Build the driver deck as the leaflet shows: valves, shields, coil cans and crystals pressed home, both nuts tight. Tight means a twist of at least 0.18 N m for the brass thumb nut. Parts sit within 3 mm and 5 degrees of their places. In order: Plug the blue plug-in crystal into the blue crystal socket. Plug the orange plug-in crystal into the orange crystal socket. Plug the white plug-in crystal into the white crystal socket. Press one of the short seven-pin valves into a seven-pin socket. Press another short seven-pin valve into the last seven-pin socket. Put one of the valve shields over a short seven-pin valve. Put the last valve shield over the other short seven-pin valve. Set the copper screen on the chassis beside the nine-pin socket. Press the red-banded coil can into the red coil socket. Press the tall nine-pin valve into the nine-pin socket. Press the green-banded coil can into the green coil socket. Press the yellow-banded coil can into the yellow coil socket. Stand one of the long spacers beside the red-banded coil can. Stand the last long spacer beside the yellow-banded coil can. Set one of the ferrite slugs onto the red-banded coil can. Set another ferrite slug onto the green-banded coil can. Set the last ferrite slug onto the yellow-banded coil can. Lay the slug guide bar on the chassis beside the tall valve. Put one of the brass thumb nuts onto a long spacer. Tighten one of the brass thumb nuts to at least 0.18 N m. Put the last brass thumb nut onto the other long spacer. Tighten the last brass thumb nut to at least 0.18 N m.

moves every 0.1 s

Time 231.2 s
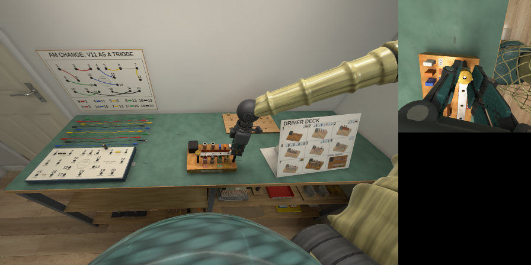C545 R550631353499600500482500402021e643507316

R500499500500547500500
R500499500500549500500e491488499
R499499500500551500500e488486500
R499499500500552500500e486484499
R499499500500552500500e484482499
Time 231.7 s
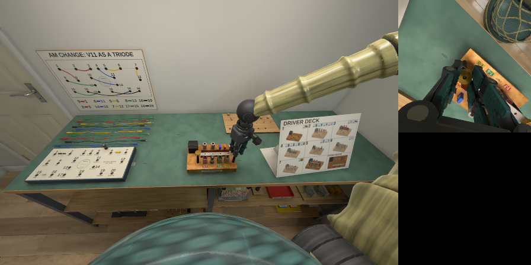C545 R550631353499600500406499466021e638500316

R499499500500552500500e483482499
R499499500500552500500e481481499
R499499500500553500500e479480498
R499499500500553500500e477479498
R499499500500553500500e474477498
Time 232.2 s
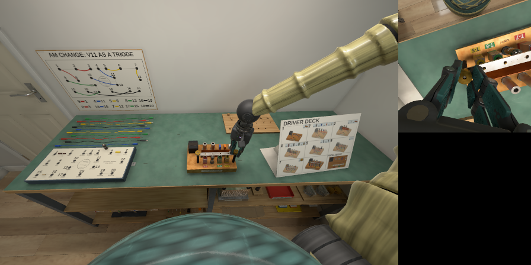C545 R550632353499600501421499561021e627490315

R499499500500553500500e470476498
R499499500500540499500
R499499500500518499500e489492498
R499499500500504500500
hold
